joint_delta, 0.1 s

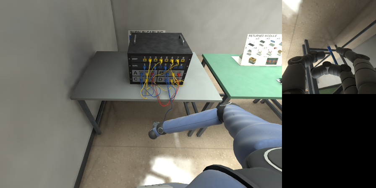R joints 44 41 -103 92 -15 -80 91, 656 -346 505, 53 -50 -68, 85 34 41, 2, tips 0 -22 169, 15 30 178, -15 -25 119. Torso joints 754. Base. Head -14 46. Camera 134 -25 1570, 67 -16 -72, -24 -97 0

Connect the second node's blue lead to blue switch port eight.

R484501533471487532492499t500500500i500500500m500500500 E500500
